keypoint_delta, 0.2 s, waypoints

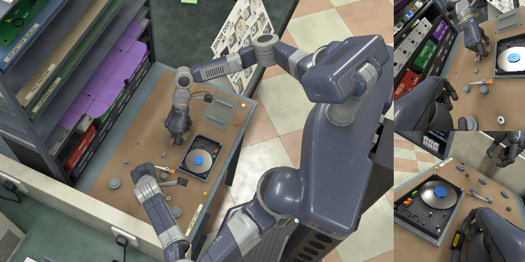R -4 1469 788, 20 98 -2, -41 6 -91, 24, tips 17 19 107, 17 73 108, 6 45 65, -10 42 58, -22 41 52. L -113 1375 557, 0 100 0, 25 0 -97, 21, tips 17 -21 107, 17 -72 108, 6 -44 74, -10 -41 66, -22 -39 59. Base. Camera 2359, 2 88 48, 100 -3 0

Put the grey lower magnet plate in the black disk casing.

R500499500502499505498500496t500500500i500500500m500499506r500500502l500498503 L500500500501500496499500504t500499500i500500500m500500500r500500500l500500500 B500500500
